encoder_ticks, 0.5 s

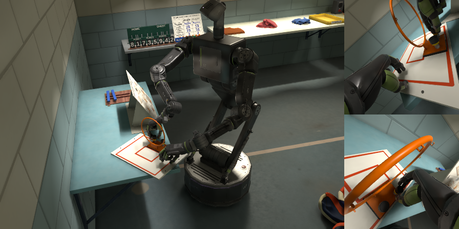R joints 74 0 -102 65 47 -98 134, 548 -45 769, 9 -4 -99, 46 -88 8, 29, tips 14 26 125, 24 70 126, 6 70 125, -10 40 66, -22 39 59. L joints 39 21 -31 54 88 -45 -67, 630 137 738, 26 -32 -91, -57 71 -41, 29, tips 15 -25 124, 24 -69 125, 6 -70 125, -10 -40 66, -22 -39 59. Torso joints 381. Base. Camera 1428 1037 1724, -59 -62 -51, -70 71 -6
2889,2052,885,2784,2583,931,3572,29,14,26,125,24,70,126,6,70,125,-10,40,66,-22,39,59,2496,2286,1698,2665,3053,1537,1286,29,15,-25,124,24,-69,125,6,-70,125,-10,-40,66,-22,-39,59,381,0,0,2048

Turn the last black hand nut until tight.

2902,2078,863,2838,2567,969,3527,28,15,25,125,24,69,126,7,69,125,-10,40,66,-21,39,59,2492,2282,1701,2652,3058,1537,1268,43,12,-12,126,24,-69,125,6,-70,125,-10,-40,66,-21,-39,60,381,0,0,2048
